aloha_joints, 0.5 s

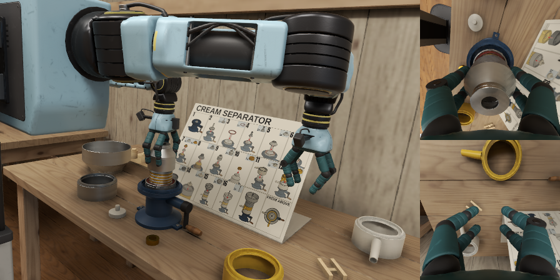R joints 99 77 -108 99 91 -81 -69, 451 -416 230, 0 1 -100, 0 100 1, 37, tips 19 -26 132, 19 27 131, -19 26 131, -19 -25 131. L joints 75 20 -88 105 -105 91 100, 387 0 200, 0 0 -100, 97 26 0, 65, tips 19 41 131, 19 -41 132, -19 -42 132, -19 42 132. Torso joints 744. Base. Camera -249 -660 473, 77 59 -22, 62 -78 9
[1.305, 0.342, -1.527, 1.827, -1.826, 1.591, 1.737, 0.58, 0.019, 0.041, 0.131, 0.019, -0.041, 0.132, -0.019, -0.042, 0.132, -0.019, 0.042, 0.132, 1.736, 1.347, -1.879, 1.722, 1.588, -1.415, -1.205, 0.33, 0.019, -0.026, 0.132, 0.019, 0.027, 0.131, -0.019, 0.026, 0.131, -0.019, -0.025, 0.131, 0.744, 0.000, 0.000, 0.000]

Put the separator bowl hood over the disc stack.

[1.278, 0.337, -1.554, 1.806, -1.861, 1.557, 1.727, 0.45, 0.019, 0.024, 0.129, 0.019, -0.014, 0.127, -0.019, -0.013, 0.127, -0.019, 0.015, 0.128, 1.736, 1.346, -1.879, 1.722, 1.588, -1.415, -1.205, 0.33, 0.019, -0.026, 0.132, 0.019, 0.026, 0.131, -0.019, 0.026, 0.131, -0.019, -0.026, 0.131, 0.744, 0.000, 0.000, 0.000]
